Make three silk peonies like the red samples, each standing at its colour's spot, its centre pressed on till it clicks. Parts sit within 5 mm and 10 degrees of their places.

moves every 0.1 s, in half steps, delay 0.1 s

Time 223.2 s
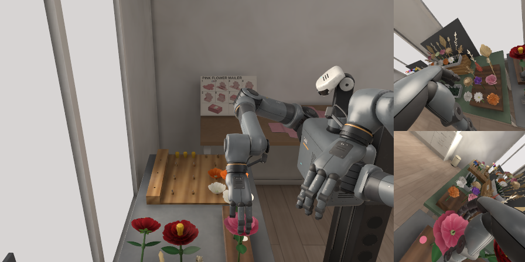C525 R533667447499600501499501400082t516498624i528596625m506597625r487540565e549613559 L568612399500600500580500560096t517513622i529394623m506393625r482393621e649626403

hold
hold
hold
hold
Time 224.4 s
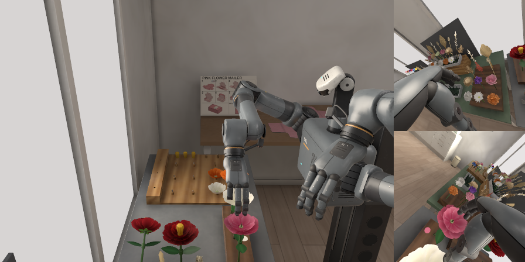C525 R531659465498600501499501400086t516495624i528598625m506598625r487540566e550609577 L568612399500600500580500560096t517513622i529394623m506393625r482393621e649626403

R490502613e512504604
R491502611e519508600
R490504613e526512599
R489504615e534514596
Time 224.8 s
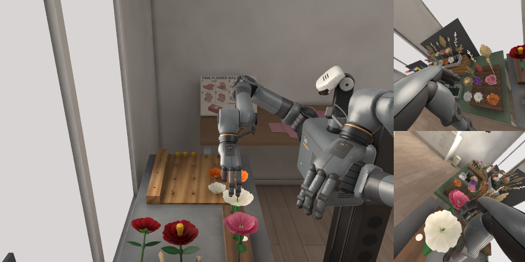C525 R529660489499600500499500400086t516495624i528598625m506598625r487540566e553610599 L568612399500600500580500560096t517513622i529394623m506393625r482393621e649626403

R490502613e539514590
R490502613e545516586
R490502613e550516580
R490502613e557516576
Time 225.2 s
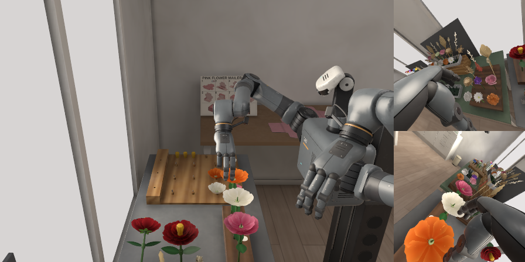C525 R527660514499600500499500400086t516495624i528598625m506598625r487540566e563614618 L568612399500600500580500560096t517513622i529394623m506393625r482393621e649626403

R489504610e557516565
R488510612e560516560
R490524608e559518553
R490544599e553520546
